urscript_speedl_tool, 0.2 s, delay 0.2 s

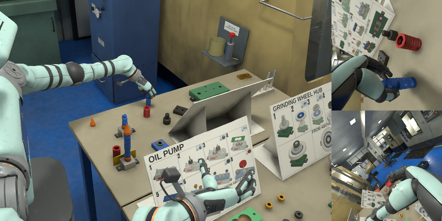R 147 461 448, 23 7 97, 97 7 -23, 81, tips 13 -10 103, 18 89 104, 3 90 105. L -34 863 1316, 22 89 39, -87 -1 50, 26, tips 13 -19 104, 20 -58 105, 6 -57 105. Base. Camera 1788, 3 59 81, 100 -6 0

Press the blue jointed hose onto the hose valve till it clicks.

speedl(in_tool([0.000, 0.000, 0.000, 0.00, 0.00, 0.00]), a=5) # right
rq_move(0) # right
set_thumb([0.000, 0.000, 0.000]) # right
set_index([0.000, 0.000, 0.000]) # right
set_middle([0.000, 0.000, 0.000]) # right
speedl(in_tool([0.000, 0.000, 0.000, 0.00, 0.00, 0.00]), a=5) # left
rq_move(196) # left
set_thumb([0.000, 0.013, 0.001]) # left
set_index([0.000, 0.011, 0.000]) # left
set_middle([0.000, -0.008, 0.001]) # left
set_base([0.000, 0.000, 0.00])
